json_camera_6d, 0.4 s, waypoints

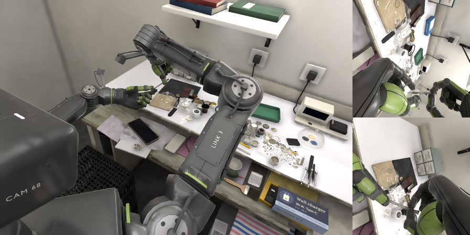R -37 -129 788, 32 73 60, -9 -61 79, 0, tips 17 37 106, 19 51 108, 6 44 67, -10 42 59, -22 41 54. L -89 -104 793, 92 -21 -32, -37 -28 -88, 3, tips 15 -34 124, 16 -60 125, 6 -44 73, -10 -40 65, -21 -39 59. Camera 1544, 7 -74 -67
{"right": {"position": [-0.037, -0.129, 0.788], "rotation": [-0.942, 0.308, 0.134, -0.085, -0.606, 0.791], "gripper": 0.000, "thumb": [0.017, 0.037, 0.106], "index": [0.019, 0.051, 0.108], "middle": [0.006, 0.044, 0.067], "ring": [-0.010, 0.042, 0.059], "little": [-0.022, 0.041, 0.054]}, "left": {"position": [-0.089, -0.104, 0.793], "rotation": [-0.094, -0.936, 0.339, -0.371, -0.283, -0.885], "gripper": 0.003, "thumb": [0.015, -0.034, 0.124], "index": [0.016, -0.060, 0.125], "middle": [0.006, -0.044, 0.073], "ring": [-0.010, -0.040, 0.065], "little": [-0.021, -0.039, 0.059]}}

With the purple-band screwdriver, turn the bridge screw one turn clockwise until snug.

{"right": {"position": [-0.037, -0.129, 0.788], "rotation": [-0.942, 0.308, 0.134, -0.085, -0.606, 0.791], "gripper": 0.000, "thumb": [0.018, 0.040, 0.105], "index": [0.020, 0.049, 0.106], "middle": [0.006, 0.044, 0.067], "ring": [-0.010, 0.041, 0.060], "little": [-0.021, 0.040, 0.054]}, "left": {"position": [-0.088, -0.105, 0.793], "rotation": [-0.094, -0.936, 0.339, -0.370, -0.283, -0.885], "gripper": 0.000, "thumb": [0.015, -0.039, 0.124], "index": [0.016, -0.057, 0.125], "middle": [0.006, -0.044, 0.074], "ring": [-0.010, -0.040, 0.066], "little": [-0.021, -0.039, 0.060]}}
